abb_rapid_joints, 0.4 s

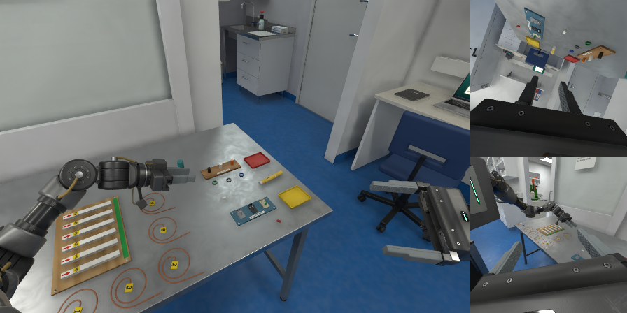R joints 51 39 -33 103 -61 39 -139, 482 -102 1131, -20 98 -7, 94 22 27, 110. L joints 14 50 3 101 -55 1 -118, 585 386 977, 72 -59 -37, 58 80 -15, 41. Torso joints 751. Camera 131 34 1462, 74 31 -60, 39 -92 0
T_ROB_R: MoveAbsJ [51.0,38.5,-32.8,102.9,-61.4,39.1,-138.8], vmax, fine, tool0;
T_ROB_R: g_MoveTo 110.0;
T_ROB_L: MoveAbsJ [13.6,50.4,3.5,100.5,-55.0,0.5,-117.6], vmax, fine, tool0;
T_ROB_L: g_MoveTo 41.4;
Set_torso [751.5];

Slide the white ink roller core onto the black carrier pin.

T_ROB_R: MoveAbsJ [51.0,38.6,-32.9,102.8,-61.4,39.2,-138.9], vmax, fine, tool0;
T_ROB_L: MoveAbsJ [28.3,44.9,-14.1,86.0,-56.8,-7.8,-129.7], vmax, fine, tool0;
T_ROB_L: g_MoveTo 32.4;
